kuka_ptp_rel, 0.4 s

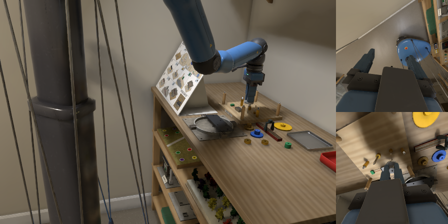R joints 24 26 74 0 -99 36, 548 -423 948, 0 -1 -100, -87 -50 0, 16. L joints 38 -3 116 0 -114 -38, 338 416 974, 0 0 -100, 0 -100 0, 94. Torso joints 802. Base. Camera -678 -551 1367, 85 36 -39, 40 -92 4

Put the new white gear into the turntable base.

R: PTP_REL {A1 0.07, A2 0.00, A3 -0.72, A4 0.03, A5 0.71, A6 -0.07}
R: GRIP(0.0)
L: PTP_REL {A1 -0.07, A2 -0.05, A3 0.10, A4 -0.02, A5 -0.03, A6 0.06}
